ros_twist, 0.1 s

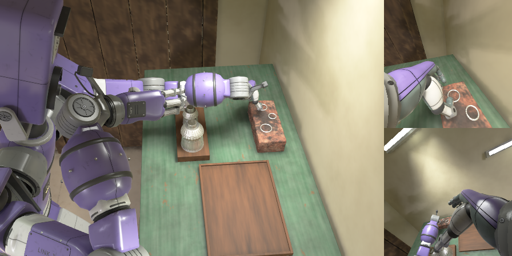R 358 91 491, 8 87 -49, 100 -7 4, 96, tips 15 -12 123, 21 106 124, 4 106 125, -13 107 122. L 664 516 93, 49 7 -87, 13 -99 0, 27, tips 16 -18 107, 16 -76 107, 6 -44 74, -10 -40 66. Base. Camera 495 -559 1060, -6 69 -72, 100 8 -1

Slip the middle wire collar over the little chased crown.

right_twist: {linear: {x: 0.000, y: 0.000, z: 0.000}, angular: {x: 0.00, y: 0.00, z: 0.00}}
right_gripper: {position: 0.096}
right_thumb: {thumb_x: 0.000, thumb_y: 0.000, thumb_z: 0.000}
right_index: {index_x: 0.000, index_y: 0.000, index_z: 0.000}
right_middle: {middle_x: 0.000, middle_y: 0.000, middle_z: 0.000}
right_ring: {ring_x: 0.000, ring_y: 0.000, ring_z: 0.000}
left_twist: {linear: {x: 0.054, y: 0.011, z: -0.064}, angular: {x: 0.00, y: 0.00, z: 0.00}}
left_gripper: {position: 0.027}
left_thumb: {thumb_x: 0.000, thumb_y: 0.000, thumb_z: 0.000}
left_index: {index_x: 0.000, index_y: 0.000, index_z: 0.000}
left_middle: {middle_x: 0.000, middle_y: 0.000, middle_z: 0.000}
left_ring: {ring_x: 0.000, ring_y: 0.000, ring_z: 0.000}
cmd_vel: {linear: {x: 0.000, y: 0.000}, angular: {z: 0.00}}
